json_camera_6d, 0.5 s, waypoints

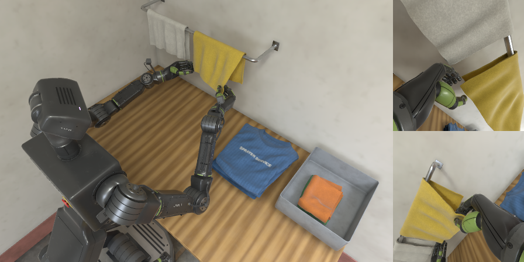R 105 -188 1157, -27 -75 61, 94 -7 33, 0, tips 14 43 122, 21 56 125, 4 55 124, -13 52 122, -28 54 109. L -31 -310 1335, 94 14 -32, -32 72 -62, 41, tips 15 -19 124, 21 -75 126, 4 -75 125, -12 -76 122, -28 -77 110. Base. Camera 1924, 0 -65 -76
{"right": {"position": [0.105, -0.188, 1.157], "rotation": [0.207, -0.661, -0.721, 0.942, -0.066, 0.330], "gripper": 0.000, "thumb": [0.014, 0.043, 0.122], "index": [0.021, 0.056, 0.125], "middle": [0.004, 0.055, 0.124], "ring": [-0.013, 0.052, 0.122], "little": [-0.028, 0.054, 0.109]}, "left": {"position": [-0.031, -0.310, 1.335], "rotation": [-0.145, -0.680, -0.719, -0.316, 0.721, -0.617], "gripper": 0.041, "thumb": [0.015, -0.019, 0.124], "index": [0.021, -0.075, 0.126], "middle": [0.004, -0.075, 0.125], "ring": [-0.012, -0.076, 0.122], "little": [-0.028, -0.077, 0.110]}, "base": [0.000, 0.000, 0.000]}

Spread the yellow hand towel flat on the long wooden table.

{"right": {"position": [0.105, -0.188, 1.157], "rotation": [0.207, -0.661, -0.721, 0.942, -0.066, 0.330], "gripper": 0.000, "thumb": [0.017, 0.056, 0.117], "index": [0.020, 0.046, 0.121], "middle": [0.004, 0.051, 0.122], "ring": [-0.013, 0.052, 0.122], "little": [-0.028, 0.054, 0.109]}, "left": {"position": [-0.030, -0.309, 1.334], "rotation": [-0.145, -0.680, -0.719, -0.316, 0.720, -0.618], "gripper": 0.042, "thumb": [0.015, -0.019, 0.124], "index": [0.021, -0.075, 0.126], "middle": [0.004, -0.076, 0.125], "ring": [-0.012, -0.076, 0.122], "little": [-0.028, -0.078, 0.109]}, "base": [0.000, 0.000, 0.000]}
